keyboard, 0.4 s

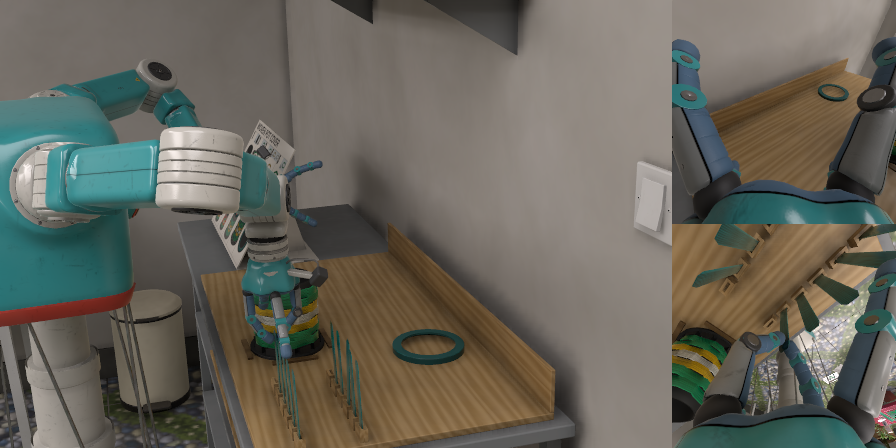R -116 546 1245, 1 100 0, -97 1 -25, 2, tips 0 -8 123, 96 0 109, 0 7 124, -96 0 109. L -81 480 1749, 89 14 -43, -22 -70 -68, 126, tips 0 94 109, 92 0 111, 0 -94 110, -95 0 109. Base. Camera 1492, -1 29 96, 100 4 0

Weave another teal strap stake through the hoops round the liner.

R> r30 w3 q2 x2 thumb 0 4 -2 index -3 0 2 middle 0 -6 -4 ring 1 0 2
